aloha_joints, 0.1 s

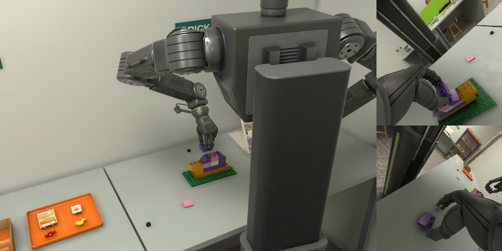R joints 29 66 -92 105 96 -29 -89, 222 -228 45, 1 0 -100, -23 97 0, 54, tips 12 6 104, 20 73 106, 5 73 105, -8 34 56, -18 33 50. L joints 69 27 -111 88 109 -70 -113, 345 92 129, -1 1 -100, 97 23 -1, 26, tips 12 -19 104, 19 -57 105, 5 -58 105, -9 -35 47, -18 -35 43. Torso joints 912. Base. Camera -761 405 817, 86 -20 -46, -24 -97 -3
[1.203, 0.471, -1.940, 1.542, 1.901, -1.230, -1.969, 0.32, 0.012, -0.019, 0.104, 0.019, -0.057, 0.105, 0.005, -0.058, 0.105, -0.009, -0.035, 0.047, -0.018, -0.035, 0.043, 0.508, 1.158, -1.603, 1.837, 1.683, -0.499, -1.561, 0.67, 0.012, 0.006, 0.104, 0.020, 0.073, 0.106, 0.005, 0.073, 0.105, -0.008, 0.034, 0.056, -0.018, 0.033, 0.050, 0.912, 0.000, 0.000, 0.000]

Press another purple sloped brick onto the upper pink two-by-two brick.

[1.196, 0.319, -1.978, 1.431, 1.930, -1.209, -1.997, 0.13, 0.015, -0.049, 0.093, 0.018, -0.042, 0.100, 0.005, -0.043, 0.099, -0.009, -0.035, 0.047, -0.018, -0.035, 0.042, 0.508, 1.157, -1.604, 1.837, 1.683, -0.498, -1.561, 0.67, 0.012, 0.005, 0.104, 0.020, 0.072, 0.106, 0.005, 0.073, 0.105, -0.008, 0.034, 0.056, -0.018, 0.033, 0.050, 0.913, 0.000, 0.000, 0.000]
